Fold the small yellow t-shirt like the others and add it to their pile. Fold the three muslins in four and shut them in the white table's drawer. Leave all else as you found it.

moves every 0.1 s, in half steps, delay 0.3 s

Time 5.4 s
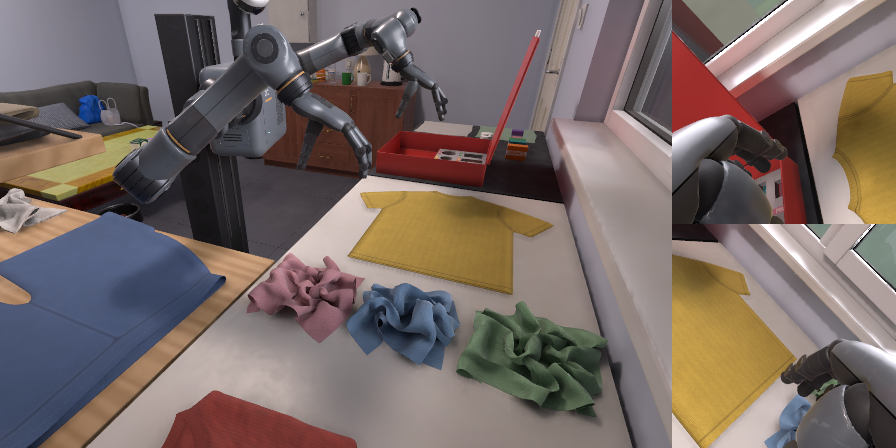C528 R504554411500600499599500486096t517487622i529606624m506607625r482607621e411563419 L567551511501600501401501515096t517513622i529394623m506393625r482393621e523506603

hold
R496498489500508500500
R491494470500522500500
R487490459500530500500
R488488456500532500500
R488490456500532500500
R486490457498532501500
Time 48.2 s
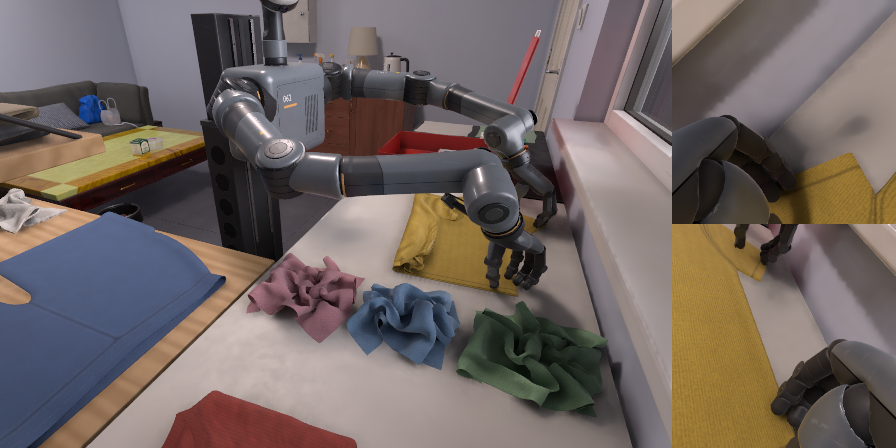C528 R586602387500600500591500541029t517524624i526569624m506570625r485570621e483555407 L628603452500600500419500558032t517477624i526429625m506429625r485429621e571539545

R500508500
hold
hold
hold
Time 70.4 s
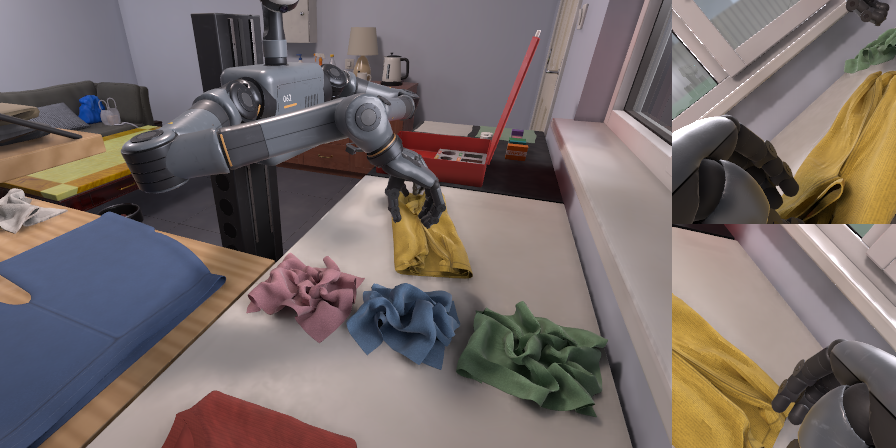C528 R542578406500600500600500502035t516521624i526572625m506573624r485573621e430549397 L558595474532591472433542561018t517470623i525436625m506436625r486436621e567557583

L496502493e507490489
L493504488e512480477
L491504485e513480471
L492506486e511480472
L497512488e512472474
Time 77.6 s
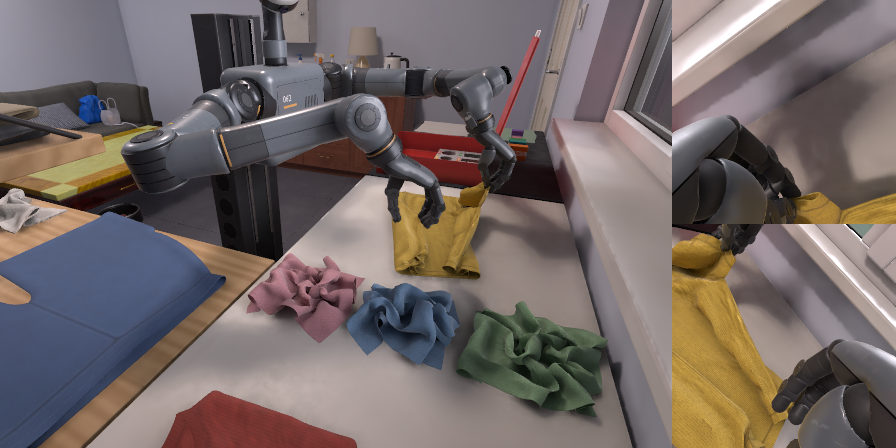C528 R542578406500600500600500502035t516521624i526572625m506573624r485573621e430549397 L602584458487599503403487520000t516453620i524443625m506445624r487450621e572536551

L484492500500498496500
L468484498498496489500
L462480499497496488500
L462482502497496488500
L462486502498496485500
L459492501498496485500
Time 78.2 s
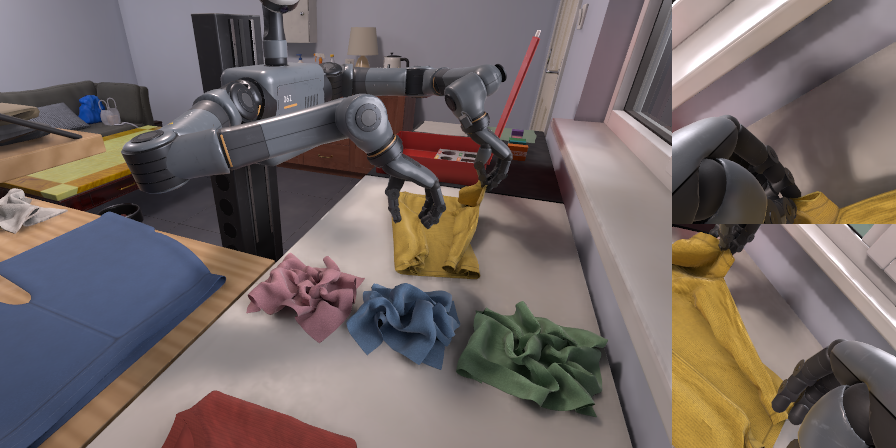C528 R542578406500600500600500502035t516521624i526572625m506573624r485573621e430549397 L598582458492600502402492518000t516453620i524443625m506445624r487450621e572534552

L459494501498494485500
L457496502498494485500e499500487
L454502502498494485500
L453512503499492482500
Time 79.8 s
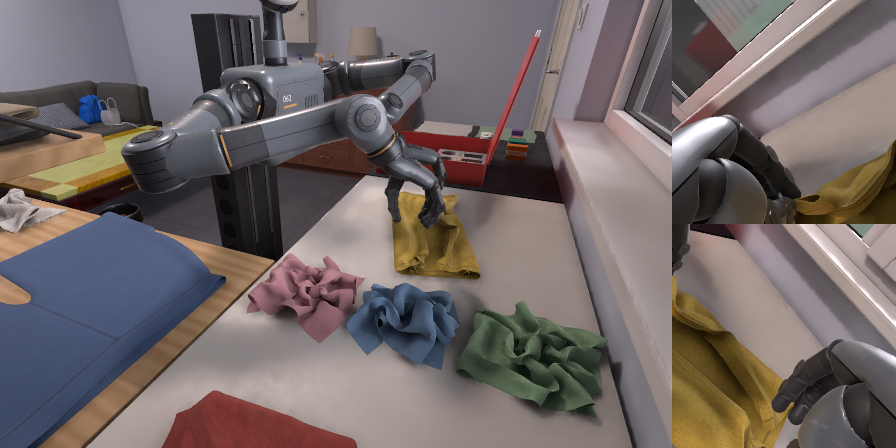C528 R542578406500600500600500502035t516521624i526572625m506573624r485573621e430549397 L566590460535594500406535500000t516453620i524442625m506445624r487450621e566524532

L485524502e482500471
L494506501
L498500501500500500500
hold
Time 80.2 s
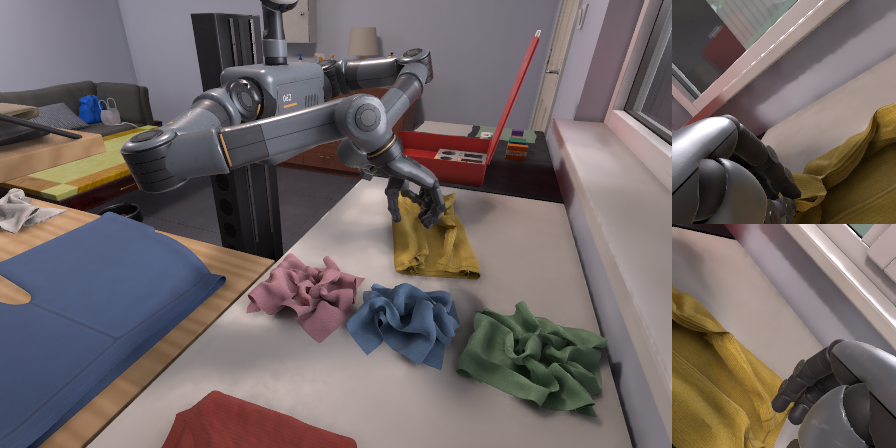C528 R542578406500600500600500502035t516521624i526572625m506573624r485573621e430549397 L561598461542591502409542497000t516453620i524442625m506446624r487450621e561523524

hold
hold
hold
hold
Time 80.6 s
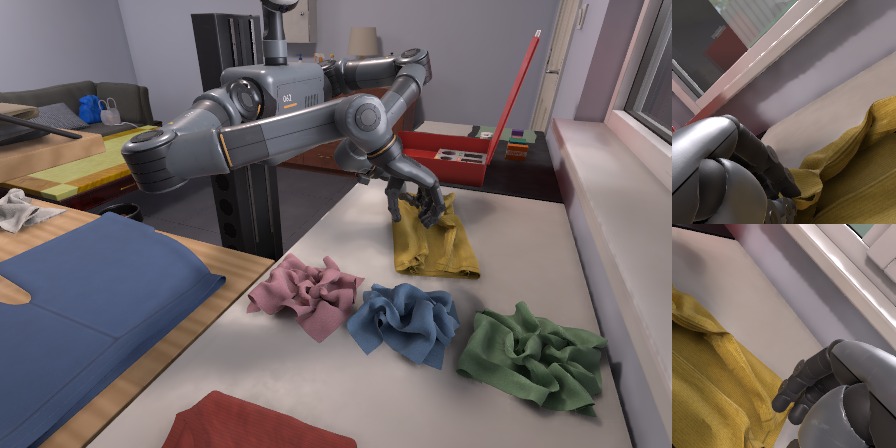C528 R542578406500600500600500502035t516521624i526572625m506573624r485573621e430549397 L561598461542591502409542496000t516453620i524442625m506445624r487450621e561523523

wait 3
L493500509500504500500e499488503
L487502517500510500500e498478504
L485502518499512498500e499476505
L484502519500512500500e499480505
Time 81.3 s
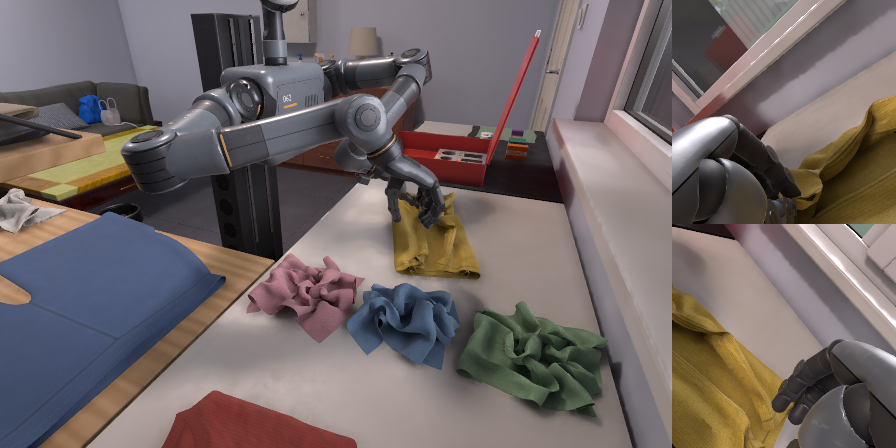C528 R542578406500600500600500502035t516521624i526572625m506573624r485573621e430549397 L560598461542591501409542497000t517453620i524442625m506446624r487450621e561522524

L485502518502512499500e494474501
L487502517502510499500e493476500
L490500511500506500500
hold
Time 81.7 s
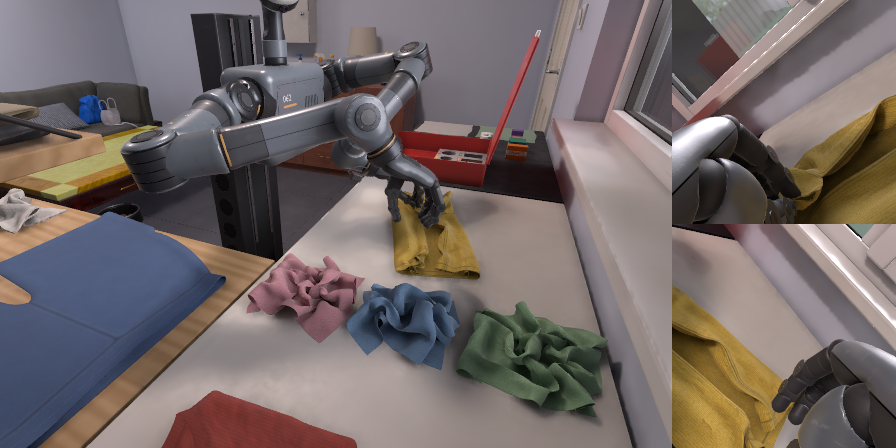C528 R542578406500600500600500502035t516521624i526572625m506573624r485573621e430549397 L557599465542591497409542505000t517453620i524442625m506445624r487450621e560517524

hold
hold
hold
hold
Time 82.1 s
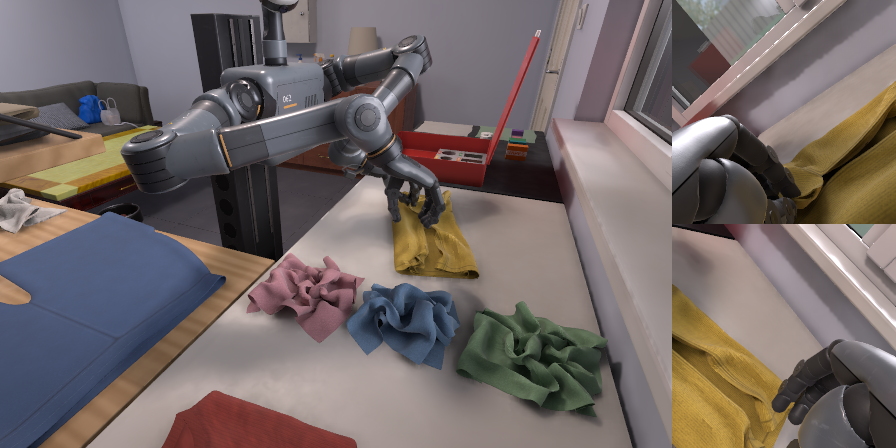C528 R542578406500600500600500502035t516521624i526572625m506573624r485573621e430549397 L556599467542591496410542509000t516453620i524442625m506445624r487450621e560515525

hold
L500498500t504478489i498520492m500509496r500499500
L502498499t502491496i499512495m500503498r500496500e491486493
L502498499t501507502i500502499m500497500r499492500e492486495
L500498500t500512504i500499500m500496501
L500496500t500516504i500496500m500494500r499492500
L503496501m500496500r500496500
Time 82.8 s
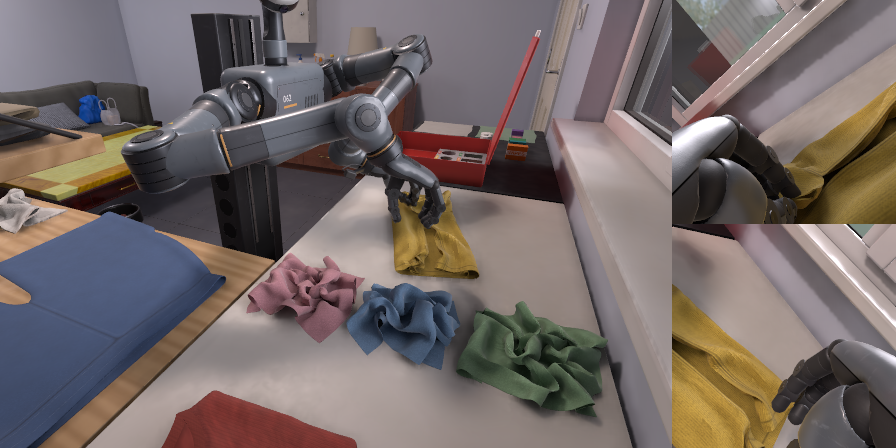C528 R542578406500600500600500502035t516521624i526572625m506573624r485573621e430549397 L556599467542590496410543509000t516454620i524442625m506445624r487447621e559514524

Li500495500m500495500r500495500
L500498500t500501500i500498500m500499500r500498500
L488494500t500501500i500498500m500498500r500497500
L479492503m500498500e488486488
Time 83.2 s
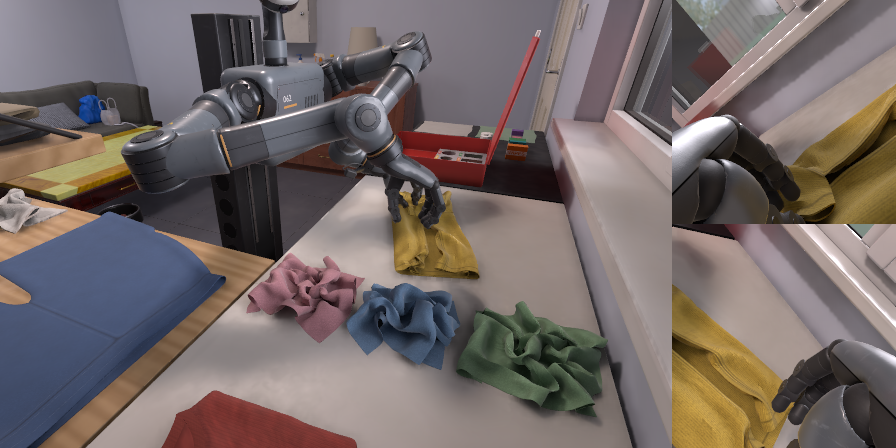C528 R542578406500600500600500502035t516521624i526572625m506573624r485573621e430549397 L556598467542591496410542508013t517469624i525439625m506439624r486439621e559513524

L474490504t500502500i500498500r500498500e481478484
L473490505r500498500e481480484
L472492503t500502500m500499500e481484484
L476490503501502502500t500502500i500498500m500498500r500498500e484482489
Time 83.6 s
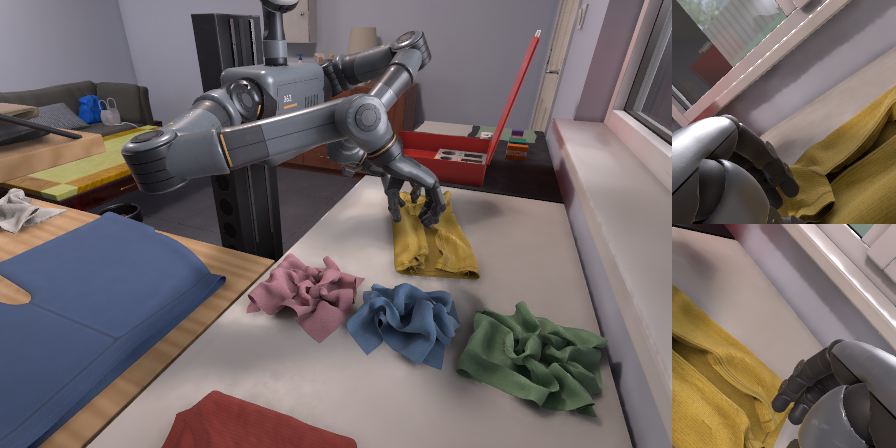C528 R542578406500600500600500502035t516521624i526572625m506573624r485573621e430549397 L553597467542591496410542508017t516470624i525436625m506436625r486436621e557511522

L477480500502510508500
L479470496503516512500t500502500i500498500m500498500
L482466494505520516500i500498500m500498500r500498500
L482466494505522516500t500502500
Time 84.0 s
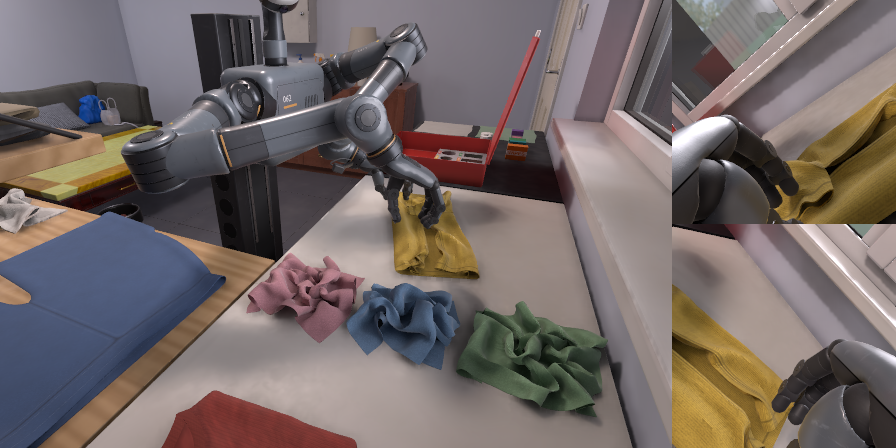C528 R542578406500600500600500502035t516521624i526572625m506573624r485573621e430548397 L547595467541591496410541510021t516472624i525434625m506434625r486434621e554506521

L482466494503522517500t501502500i500498500m500498500r500497500
L482466494504520519500
L481464492504520519500t500503500i500497500m500497500r500498500
L484468493505520516500i500498500m500498500
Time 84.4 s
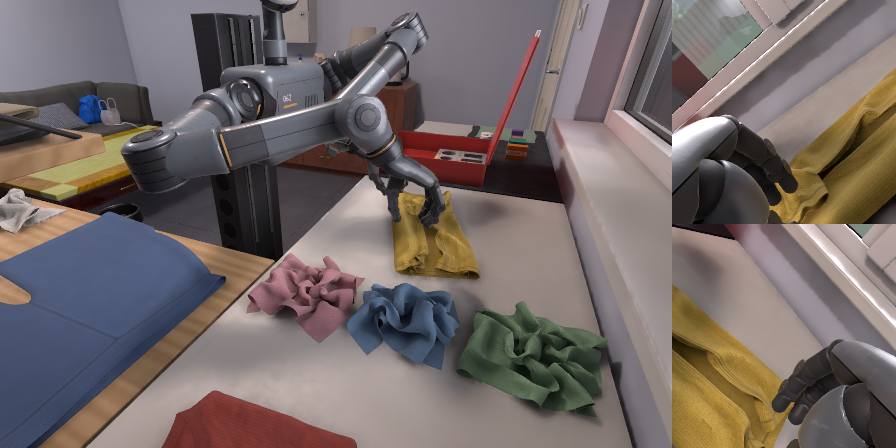C528 R542578406500600500600500502035t516521624i526572625m506573624r485573621e430549397 L542588466530595493408530526026t516474624i525432625m506432625r486432621e556500530

L491482496502512508500
L497494499
hold
hold
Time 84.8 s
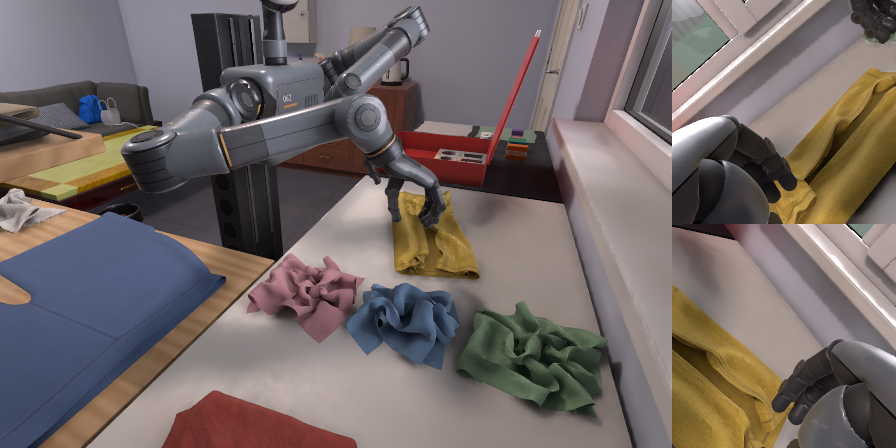C528 R542578406500600500600500502035t516521624i526572625m506573624r485573621e430549397 L538581465517598493410518540031t517477624i526430625m506429625r485430621e559497539

R514502496498486501500 L500502484502508503500
R528504492498474501500 L502504468503516505500
R536504490501470502500 L502504461503518505500
R535504493500470500500t500501500m500499500 L502504461503518505500r500499500
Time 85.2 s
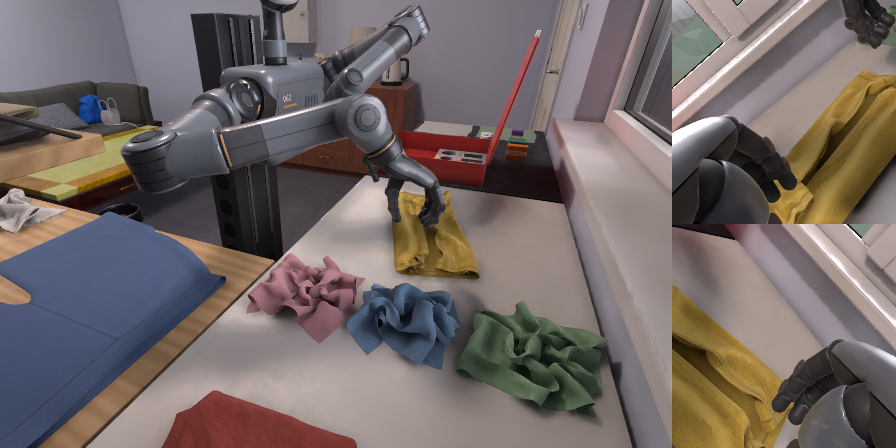C528 R543578406500600500600500503035t516521624i526572625m506573624r485573621e432549397 L538580464516598493411518541031t517477624i526429625m506429625r485429621e559498539

R534504494499470498500 L499504463503518505500
R533504492500470500500m500501500r500499500 L500502465501518506500
R533504492500470500500i500499500m500500501 L502502464501520506500
R534504491500470500500i500501500m500501500 L502504464503520505500
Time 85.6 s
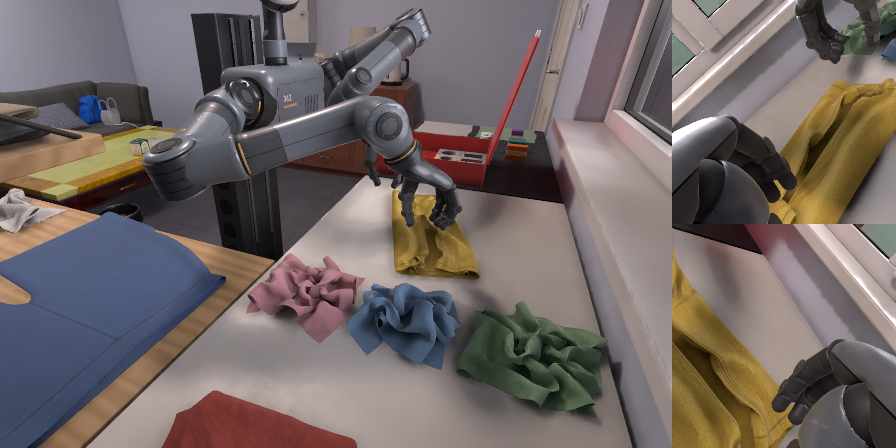C528 R550579404500600500597500526034t516521624i526572625m506572624r485573621e442553396 L538581456512599494416513553031t517477624i526429625m506429625r485429621e560500537

R534504491500470500500i500499500m500499500 L501504462502518503500
R533502492499470498500t500501500i500500501 L501504462502518503500
R533504492497470499500i500499500m500499500 L500504465503518505500
R533506492498470501500 L501504462501520506500
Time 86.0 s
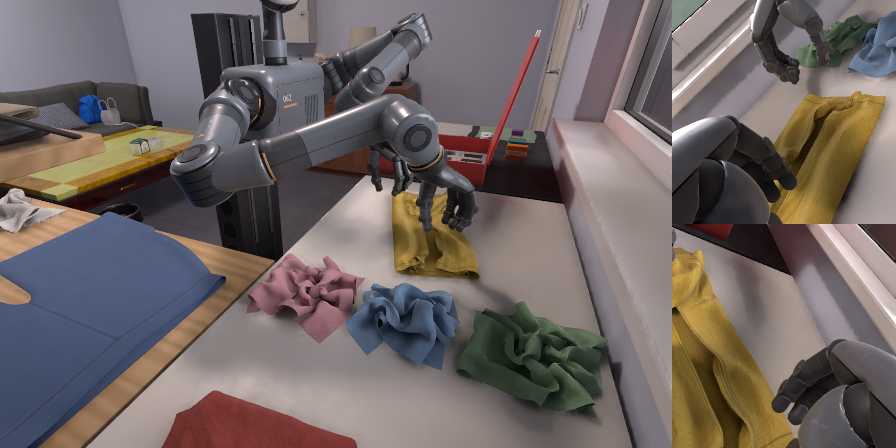C528 R557580402499600500588500548034t517522624i526572625m506573625r485572621e454555397 L538582448507600495425508565032t517477624i526429625m506429625r485429621e561503536

R528510497500472500500 L504508444500524504500
R523518500500472500500 L507514426502528503500
R521522499500472500500 L506516417503530501500
R521522499499472498500 L507518414501530502500
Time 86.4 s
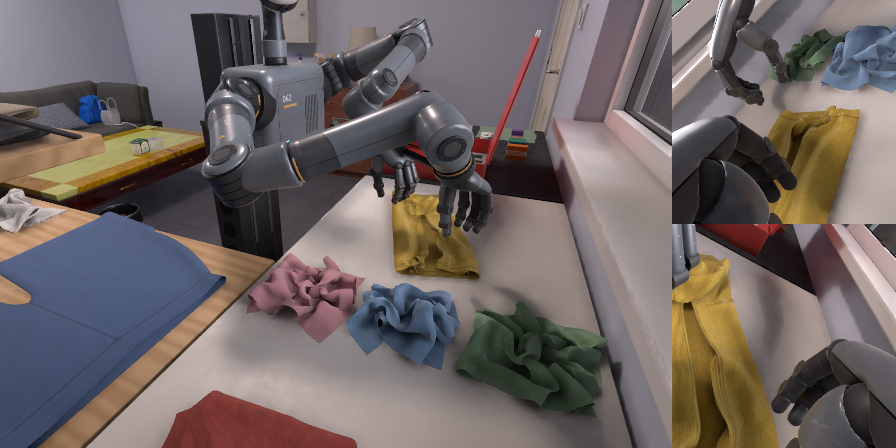C528 R564581400499600500574500567032t517523624i526571625m506572625r485572621e466555399 L538583439503600497435505576032t517477624i526429625m506429625r485429621e561507533

R521522499497472499500 L506516417501530502500
R521522499498472501500 L507516419501532502500
R519522500500472500500 L508518416501532502500
R519524500500474500500 L506520421501528502500
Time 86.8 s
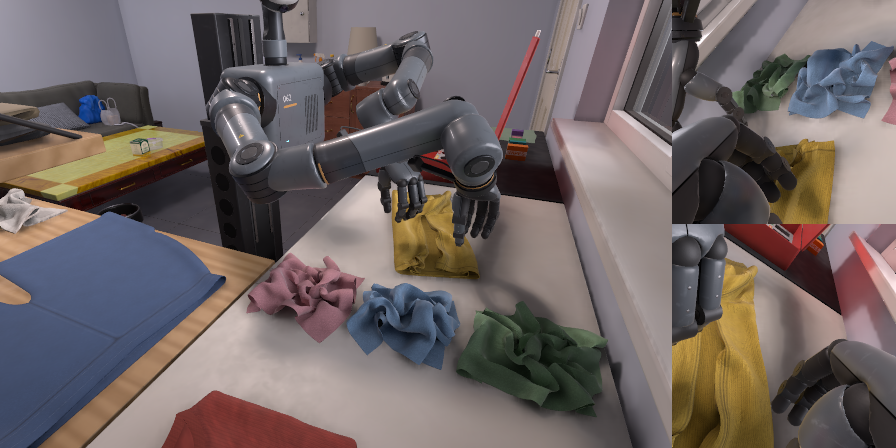C528 R569586400500600500558500582032t517523624i526571625m506571625r485572621e477555403 L540587421501600499454501589032t517477624i526429625m506429625r485429621e559517522

R512532500498484501500 L503532451499518503500
R503540501 L500544484498506501500
R498544501 L498548501
R498542501 L498546501
